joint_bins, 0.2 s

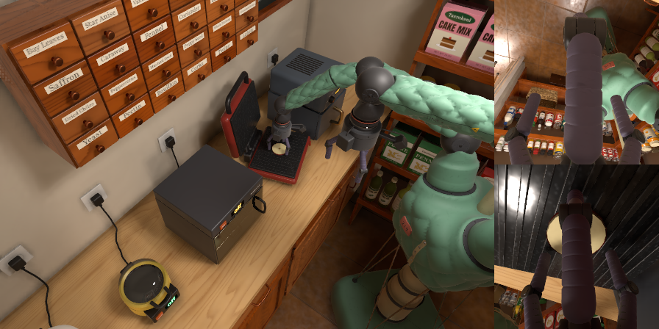R joints 34 45 12 65 -23 48 -49, 552 -528 73, 0 -1 -100, 48 -88 1, 83. L joints -35 29 0 71 -16 92 36, 495 -22 529, 0 0 -100, 0 -100 0, 102. Torso joints 393. Camera 825 517 1204, -8 -65 -76, -99 13 -1

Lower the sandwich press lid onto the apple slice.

127 107 133 145 129 113 134 207 128 128 128 128 128 128 128 255 128
